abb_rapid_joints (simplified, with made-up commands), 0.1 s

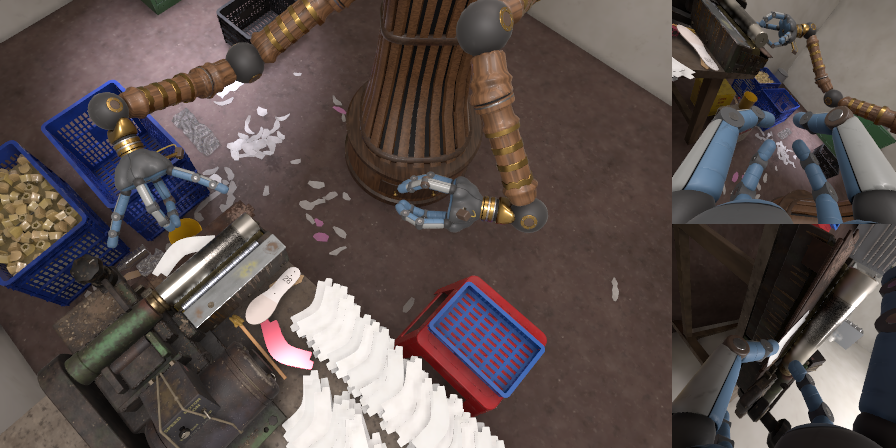R joints 70 56 -30 69 82 -87 -44, 734 -735 900, 75 43 -50, 52 8 85, 27, tips 0 -24 179, 146 0 157, 0 23 179, -146 0 157. L joints -44 104 130 87 -61 -116 31, 660 -175 887, -26 -94 -21, -17 -17 97, 44, tips 0 31 179, 32 0 179, 0 -32 179, -32 0 179. Torso joints 124. Camera 1117 -350 1846, -37 0 -93, 0 100 0
T_ROB_R: MoveAbsJ [70.2,56.1,-29.7,69.2,81.7,-87.3,-44.3], v10, fine, tool0;
T_ROB_R: g_MoveTo 27.4;
T_ROB_R: Set_thumb [0.0,-23.7,179.3];
T_ROB_R: Set_index [145.7,0.0,157.3];
T_ROB_R: Set_middle [0.0,23.3,178.9];
T_ROB_R: Set_ring [-145.7,0.0,157.3];
T_ROB_L: MoveAbsJ [-44.2,104.4,129.8,87.0,-61.3,-115.6,31.0], v10, fine, tool0;
T_ROB_L: g_MoveTo 43.5;
T_ROB_L: Set_thumb [0.0,31.5,179.1];
T_ROB_L: Set_index [31.6,0.0,178.6];
T_ROB_L: Set_middle [0.0,-31.7,178.6];
T_ROB_L: Set_ring [-31.8,0.0,178.5];
Set_torso [124.0];

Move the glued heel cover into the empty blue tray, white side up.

T_ROB_R: MoveAbsJ [69.5,56.0,-29.8,68.4,81.3,-86.7,-44.8], v40, fine, tool0;
T_ROB_R: g_MoveTo 27.6;
T_ROB_R: Set_thumb [0.0,-24.4,179.3];
T_ROB_R: Set_index [145.6,0.0,157.4];
T_ROB_R: Set_middle [0.0,23.6,179.1];
T_ROB_R: Set_ring [-145.6,0.0,157.4];
T_ROB_L: g_MoveTo 44.1;
T_ROB_L: Set_index [31.6,0.0,178.9];
T_ROB_L: Set_middle [0.0,-31.6,178.8];
T_ROB_L: Set_ring [-32.6,0.0,178.6];
